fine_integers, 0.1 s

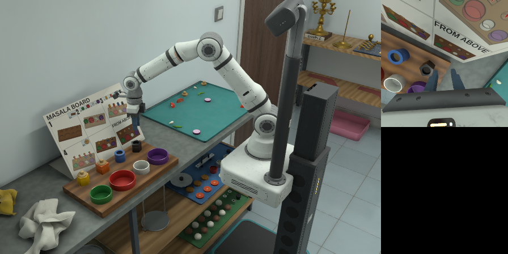R 571 283 125, 0 0 -100, 52 -86 0, 32. Base. Camera -558 1334 1043, 52 -68 -52, -79 -61 1
57128,28293,12548,-30220,-8401,4,3191,0,0,0

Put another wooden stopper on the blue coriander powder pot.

58346,21758,12196,-30273,-8407,17,3191,-4,-1,0
